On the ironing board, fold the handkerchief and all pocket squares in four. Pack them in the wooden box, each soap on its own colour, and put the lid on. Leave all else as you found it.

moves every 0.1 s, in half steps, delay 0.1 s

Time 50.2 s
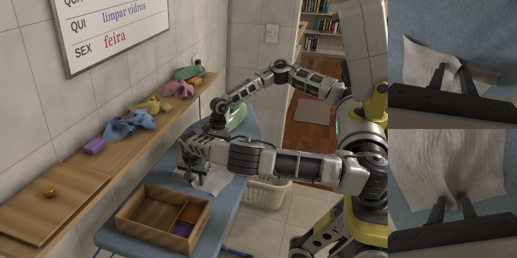C530 R523696523491597478408500539032e590616558 L504696483509597523408500538032e535620412

R500510500500500498497
L498512500498500500497
R500510502500500500497
L498512498500502500497
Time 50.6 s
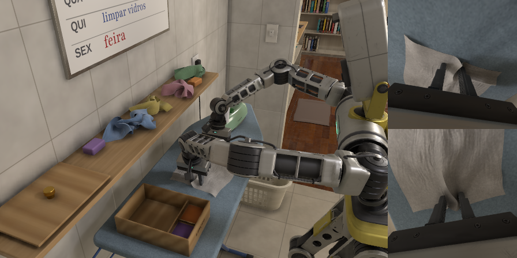C530 R522696523491597478408500539027e590616557 L504696482509597523408500538027e535620412

R500512500500500498497
L500512498500500500497
R502510500500500500497
L498512500498500500497
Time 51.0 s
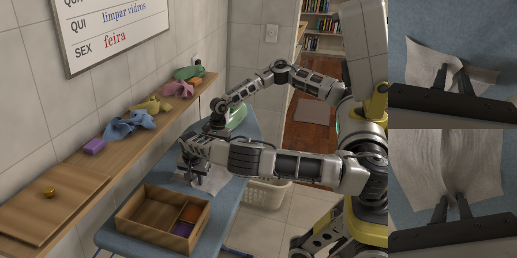C530 R522696523491597478408500539023e590616557 L504696482509597523408500539022e535620412

R500510502498500498497
L498512500500500500497
R500510502500500500497
L500510498500500500497
